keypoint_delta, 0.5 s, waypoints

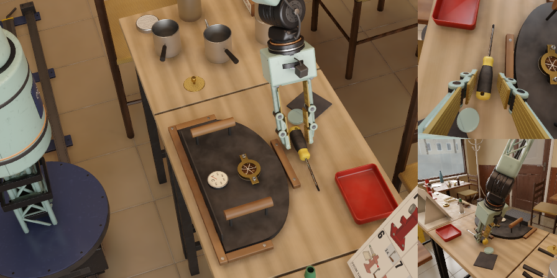R 140 1376 1157, 10 90 -41, -97 0 -25, 48. Camera 1411, -5 76 64, 100 6 0

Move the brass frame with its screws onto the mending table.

R453434475528501517490502490
